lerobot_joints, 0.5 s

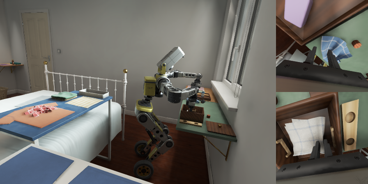R joints 96 92 -96 141 -90 91 -110, 264 -317 802, 0 0 -100, -37 -93 0, 14. L joints 97 43 -95 72 -71 101 -125, 484 264 844, -27 -13 -95, 41 -91 1, 37. Torso joints 256. Base. Camera -203 -1508 1287, 2 97 -26, 100 0 6
{"right_j1.pos": 96.1, "right_j2.pos": 92.0, "right_j3.pos": -95.7, "right_j4.pos": 140.8, "right_j5.pos": -89.8, "right_j6.pos": 90.6, "right_j7.pos": -109.6, "right_grip.pos": 12, "left_j1.pos": 96.6, "left_j2.pos": 43.4, "left_j3.pos": -94.7, "left_j4.pos": 72.3, "left_j5.pos": -71.0, "left_j6.pos": 101.4, "left_j7.pos": -125.4, "left_grip.pos": 34, "t1.pos": 256.5, "forward.pos": 0.0, "left.pos": 0.0, "turn_left.pos": 0.0}

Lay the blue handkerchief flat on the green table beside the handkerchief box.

{"right_j1.pos": 102.2, "right_j2.pos": 80.8, "right_j3.pos": -85.0, "right_j4.pos": 136.8, "right_j5.pos": -76.0, "right_j6.pos": 100.1, "right_j7.pos": -99.7, "right_grip.pos": 22, "left_j1.pos": 96.6, "left_j2.pos": 43.4, "left_j3.pos": -94.7, "left_j4.pos": 72.5, "left_j5.pos": -71.1, "left_j6.pos": 101.3, "left_j7.pos": -125.3, "left_grip.pos": 34, "t1.pos": 256.5, "forward.pos": 0.0, "left.pos": 0.0, "turn_left.pos": 0.0}
